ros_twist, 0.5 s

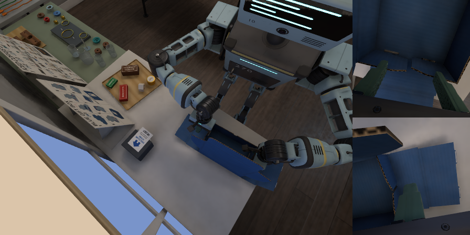R 500 -109 116, 14 -1 -99, -2 -100 0, 0. L 494 186 83, 1 -1 -100, -100 3 -1, 76. Base. Camera 789 -59 915, -34 -21 -92, -50 87 -1

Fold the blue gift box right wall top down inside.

right_twist: {linear: {x: -0.031, y: -0.202, z: -0.075}, angular: {x: 0.14, y: 0.23, z: 0.01}}
right_gripper: {position: 0.000}
left_twist: {linear: {x: 0.000, y: 0.000, z: 0.000}, angular: {x: 0.00, y: 0.00, z: 0.00}}
left_gripper: {position: 0.075}
cmd_vel: {linear: {x: 0.000, y: 0.000}, angular: {z: 0.000}}
